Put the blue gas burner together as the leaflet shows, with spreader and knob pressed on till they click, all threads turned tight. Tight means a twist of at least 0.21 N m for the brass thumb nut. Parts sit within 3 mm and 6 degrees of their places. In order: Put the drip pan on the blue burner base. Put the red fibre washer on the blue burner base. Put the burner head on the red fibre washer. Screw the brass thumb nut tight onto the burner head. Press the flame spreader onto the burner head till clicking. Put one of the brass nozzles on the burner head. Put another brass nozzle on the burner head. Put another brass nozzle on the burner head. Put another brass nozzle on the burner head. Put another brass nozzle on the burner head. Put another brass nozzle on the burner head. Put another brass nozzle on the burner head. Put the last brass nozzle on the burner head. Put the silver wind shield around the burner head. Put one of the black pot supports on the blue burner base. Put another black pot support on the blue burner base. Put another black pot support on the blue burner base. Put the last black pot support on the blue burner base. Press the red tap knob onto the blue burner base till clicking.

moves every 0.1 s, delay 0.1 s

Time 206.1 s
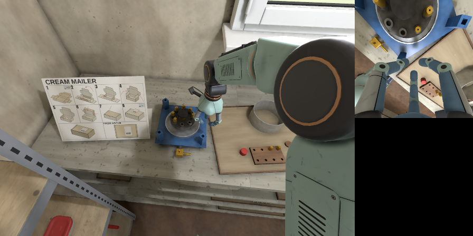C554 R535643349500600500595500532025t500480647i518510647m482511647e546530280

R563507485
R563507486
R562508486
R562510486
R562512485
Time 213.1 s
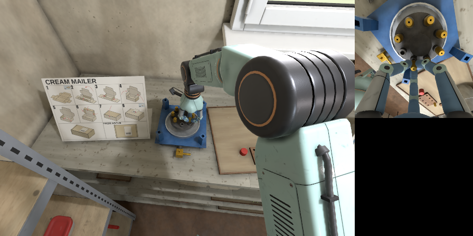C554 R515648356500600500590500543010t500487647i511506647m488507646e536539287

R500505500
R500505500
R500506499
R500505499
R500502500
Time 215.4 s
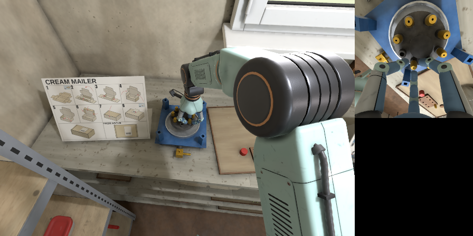C554 R515649356500600500590500543026t500480647i518510647m482511646e536540287

R532487493
R546493490
R556499488
R558502487
R559503486
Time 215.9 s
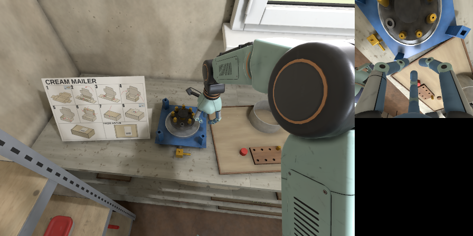C554 R534644352500600500590500543025t500480647i518510647m482511646e545532282

R560505486
R560505487
R559506487
R559507486
R559508486
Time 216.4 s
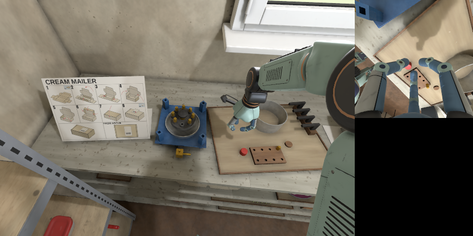C554 R570647343499600500590500543025t500480647i518510647m482511646e563529277

R560509486
R559511487
R556513488
R552515488
R545518489
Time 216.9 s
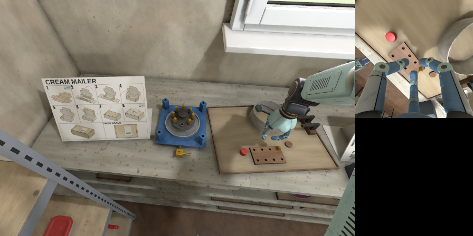C554 R599652336499600500590501543025t500480647i518510647m482511646e575532277

R534520492
R522519494
R510517497
R503512500
hold
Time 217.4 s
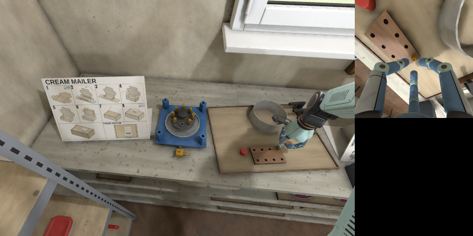C554 R615662332500600500590500543025t500480647i518510647m482511646e585539279

hold
hold
hold
hold
R499505500
R498510500
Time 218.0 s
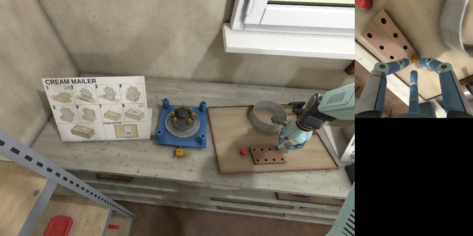C554 R615664332500600500590500543025t500480647i518510647m482511646e585540280

R498513500
R499513500
R500510500t500504499i495497498m504497499
R500506500t500502500i498499500m502499500
R500503500t500504498i495497498m504497498
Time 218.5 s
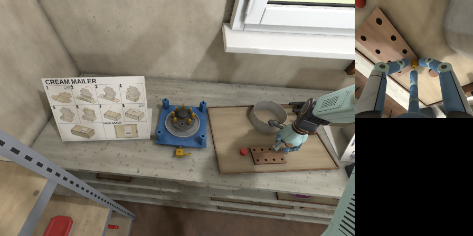C554 R614670332500600500590500543024t500480647i517510646m482510646e586543282

Rt500499501i501500501m500500501
Rt500504501i497498501m503498501
Rt500503501m502499501
Rt500505500i496498500m504498500
Rt500506500i495497500m505497500
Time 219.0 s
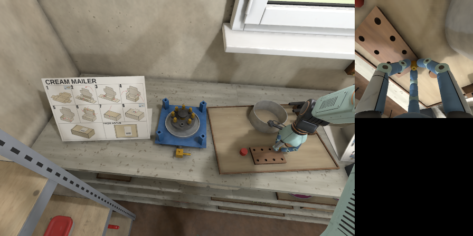C554 R614670332500600500590500543015t500485647i513507647m486508647e586544282

Rt500502499i498499499m502499499
Rt500505497i493496496m507496496
Rt500509494i487493492m512493492
Rt500511494i485492491m514492491
hold
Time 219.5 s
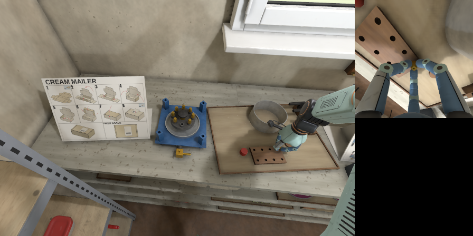C554 R614670332500600500590500543011t500487646i512507647m488507646e586544282

Rm512492493
hold
hold
R500493500
R499485500
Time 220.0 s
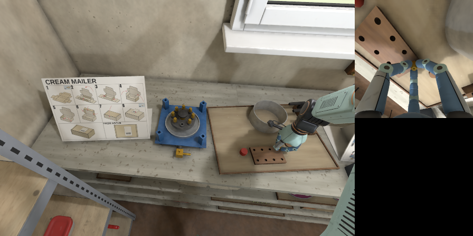C554 R614670332500600500590500543010t500487646i512506646m488507646e586544282

R495475501500502500500
R489466503500504500500
R475463505500506500500
R460465507500508500500
R450471510499509500500
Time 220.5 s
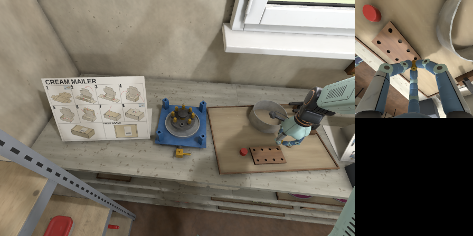C554 R606654334500600501593500537010t500487646i511507646m488507646e577532276

R445478511499510500500
R442485512500511500500
R440488511500511501500
R440490511500511501500
R441490512500511501500
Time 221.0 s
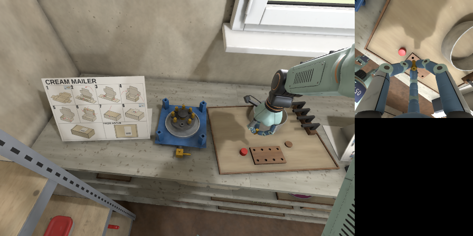C554 R575644340501600500598499518010t500487646i511507646m488507646e562527275

R441491511500511501500
R440491511500512501500
R440491511500512501500
R440491512500511500500
R439492512500511500500
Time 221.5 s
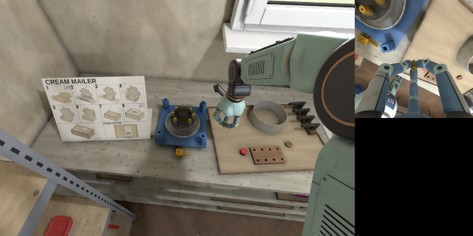C554 R546639346501600500600499498010t500487646i511507646m488507646e551527276

R441495511500510501500i487491492m513494493
R443498510501509501500
R448503509501508501500
R460509507500507501500
R472515506500505501500
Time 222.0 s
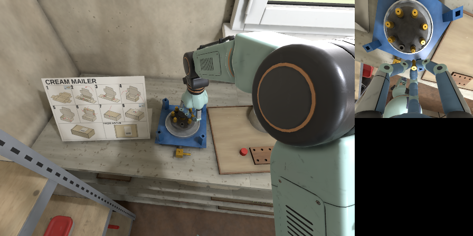C554 R514637352501600500598499480010t500487646i511507646m488506646e537532281

R485516503
R495513501
R500507500
R501503500
hold
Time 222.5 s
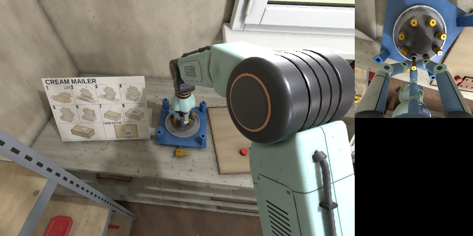C554 R506644354500600500597500475010t500487646i511507646m488506646e532538284

hold
hold
R500500500i487491492m514495493
R500502500501500499500
R500504500
R500505500501500499500
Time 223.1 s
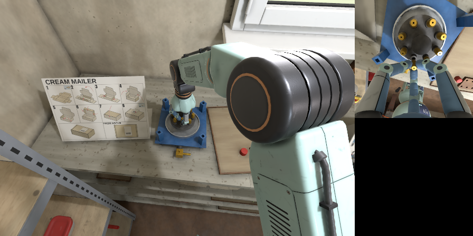C554 R506645354501600501597500475010t500487646i511506646m488507646e532538284

R500505500
R500505500
R500505500
R500505500
R500505500
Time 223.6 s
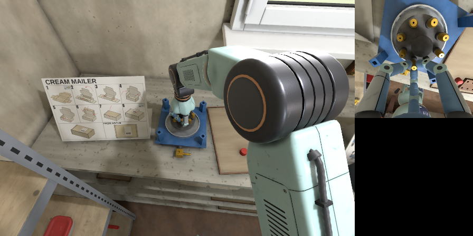C554 R506647354501600502597499475010t500487646i512506646m488507646e531539285

R501505500
R501505500
R500505500
R500504500
hold
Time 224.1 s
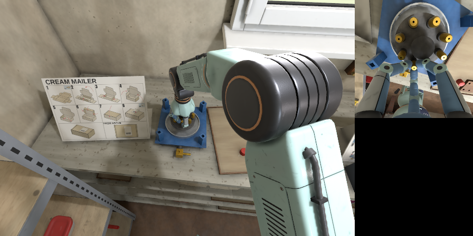C554 R506650354501600502597499475010t500487646i511506646m488507646e531540286

R500500500
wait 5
Rt500505498i493495496m507496497
Rt500501500i499499500m501500500
Rt500498500i502501500m498501500
Rt500496500i503502500m497502500
Rt500494499i505503499m495503499
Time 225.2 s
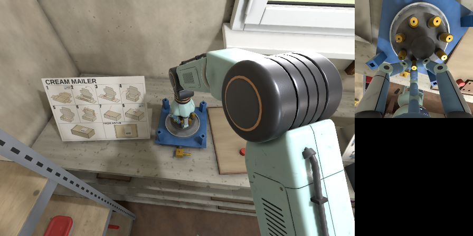C554 R506650354501600502597499475014t500486647i513507647m487508646e531540286

Rt500494500i505503500m495503500
Rt500496500i503502500m497502500
hold
R500499500
R500498500t500499501
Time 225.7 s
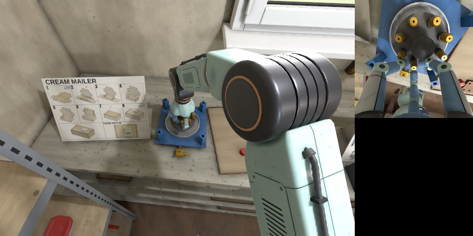C554 R506650354501600502597499475025t500480646i518510646m482510646e531540286

R500496500
R500493500
R501491500
R502490501
R506490502t500490499i510506500m490505500
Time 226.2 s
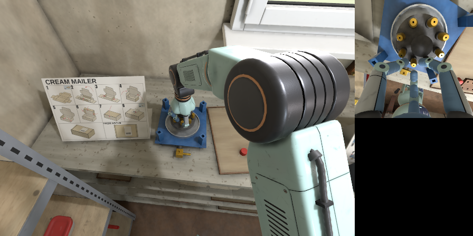C554 R507646354501600502597499475025t500479647i518510646m482510646e532538285

R511492502t500478499i520512500m480511500
R516494503t500468500i529517500m471516501
R519496504t500463500i533519500m467519500
R522497504t500462500i535520500m465520500
R524497505t500462494i535520494m465520494
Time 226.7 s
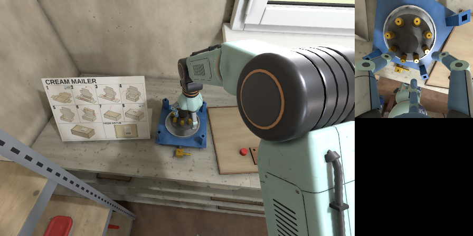C554 R514643355501600502597499475099t500441647i549528648m451528648e535536284

R526498505t500470491i528516490m472517490
R526499505t500480492
R526499505t500490495
R526499506
R526500506499500500500
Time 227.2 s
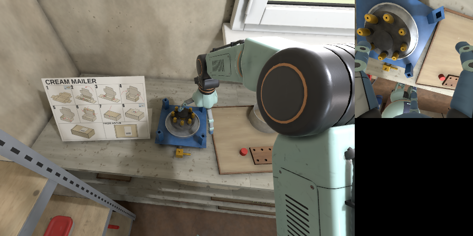C554 R529642358501600502597499475142t500403638i582547639m418548638e542536284

R526501505t500501500
R526501505
R526500505
R527500505
R526500506
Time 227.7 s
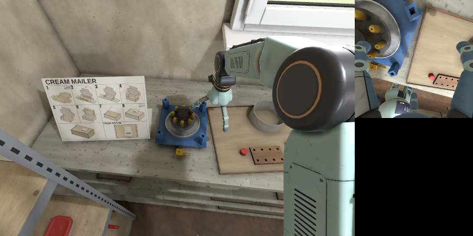C554 R543642361501600501597499475142t500404638i583548638m417548638e548537286

R525501506
R526501505
R527501505
R527501505
R526502505
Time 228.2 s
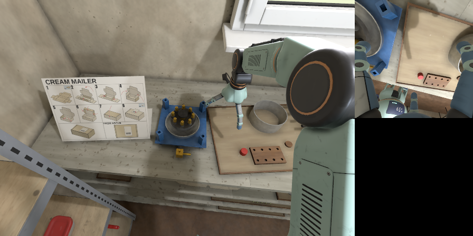C554 R558643363501600500597499475142t500404638i583548638m417548638e555539288

R526501505
R526501505500500500500
R526501505
R526502505
R526502506
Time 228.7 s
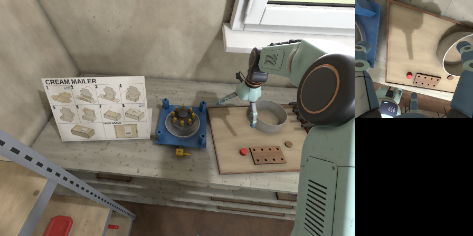C554 R572643366501600500597500475142t500404638i583548638m417548638e562542289

R526502505
R526502505
R526502505500500500500
R526503505
R526503505
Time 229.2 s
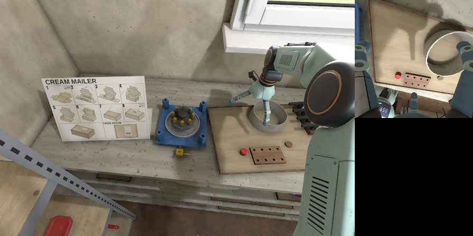C554 R586645369500600500597500475142t500404638i583548638m417548638e568547292

R526503505
R525504505
R525504505
R524504505
R523505504
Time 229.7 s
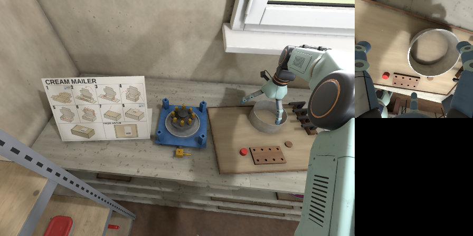C554 R601646372500600500597500475142t500404638i583548638m417548638e575554294

R521505504
R518505503
R516505503
R514506503
R512507503
